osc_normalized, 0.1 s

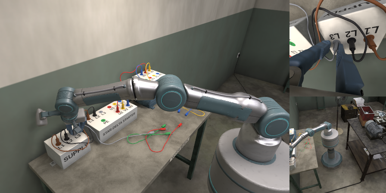R 560 628 111, 40 -7 -91, 21 98 2, 22. Base. Camera -196 765 731, 70 -50 -52, -56 -83 4

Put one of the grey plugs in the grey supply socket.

[0.000, 0.000, 0.003, 0.000, 0.000, 0.000, 0.39, 0.000, 0.000, 0.000]
